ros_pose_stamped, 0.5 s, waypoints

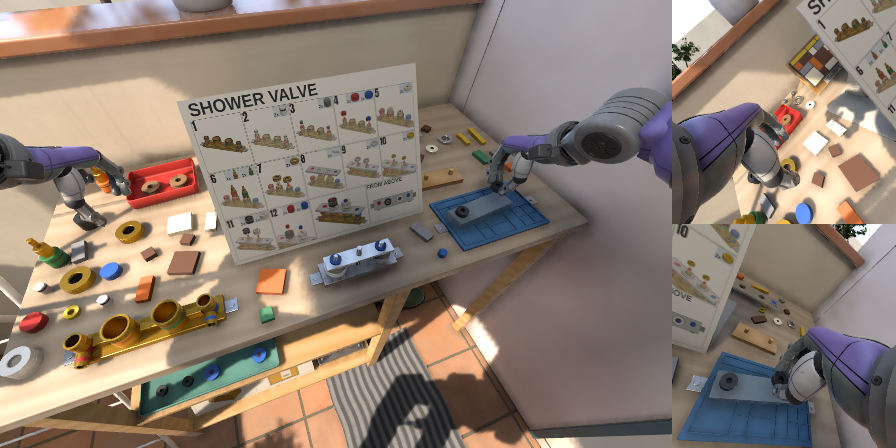R 589 -331 95, 1 0 -100, 100 7 1, 18, tips 15 30 124, 24 63 125, 6 63 125, -10 40 59. L 490 378 142, 0 0 -100, -100 -1 0, 52, tips 15 -13 124, 23 -80 125, 6 -80 126, -10 -40 66. Base. Head 0 52. Camera 173 0 488, 62 0 -78, 0 -100 0
right_pose: {position: {x: 0.5889, y: -0.3313, z: 0.0948}, orientation: {x: 0.682, y: 0.731, z: 0.003, w: 0.001}}
right_gripper: {position: 0.0184}
right_thumb: {thumb_x: 0.0153, thumb_y: 0.0298, thumb_z: 0.1239}
right_index: {index_x: 0.0242, index_y: 0.0633, index_z: 0.1254}
right_middle: {middle_x: 0.0058, middle_y: 0.0632, middle_z: 0.1249}
right_ring: {ring_x: -0.0098, ring_y: 0.0404, ring_z: 0.0592}
left_pose: {position: {x: 0.4903, y: 0.3784, z: 0.1425}, orientation: {x: 0.710, y: -0.704, z: -0.002, w: 0.000}}
left_gripper: {position: 0.0521}
left_thumb: {thumb_x: 0.0149, thumb_y: -0.0131, thumb_z: 0.1245}
left_index: {index_x: 0.0233, index_y: -0.0799, index_z: 0.1253}
left_middle: {middle_x: 0.0063, middle_y: -0.0805, middle_z: 0.1257}
left_ring: {ring_x: -0.0100, ring_y: -0.0402, ring_z: 0.0660}
base: {forward: 0.0000, left: 0.0000, turn_left: 0.000}
head: {pan: 0.001, tilt: 0.902}

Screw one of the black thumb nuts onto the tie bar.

right_pose: {position: {x: 0.4979, y: -0.1469, z: 0.1006}, orientation: {x: 0.733, y: 0.680, z: -0.001, w: 0.002}}
right_gripper: {position: 0.0037}
right_thumb: {thumb_x: 0.0162, thumb_y: 0.0426, thumb_z: 0.1207}
right_index: {index_x: 0.0229, index_y: 0.0562, index_z: 0.1234}
right_middle: {middle_x: 0.0057, middle_y: 0.0567, middle_z: 0.1223}
right_ring: {ring_x: -0.0098, ring_y: 0.0417, ring_z: 0.0566}
left_pose: {position: {x: 0.4903, y: 0.3787, z: 0.1426}, orientation: {x: 0.710, y: -0.704, z: -0.002, w: 0.000}}
left_gripper: {position: 0.0524}
left_thumb: {thumb_x: 0.0145, thumb_y: -0.0131, thumb_z: 0.1245}
left_middle: {middle_x: 0.0063, middle_y: -0.0797, middle_z: 0.1257}
left_ring: {ring_x: -0.0100, ring_y: -0.0403, ring_z: 0.0662}
base: {forward: -0.0001, left: 0.0001, turn_left: 0.000}
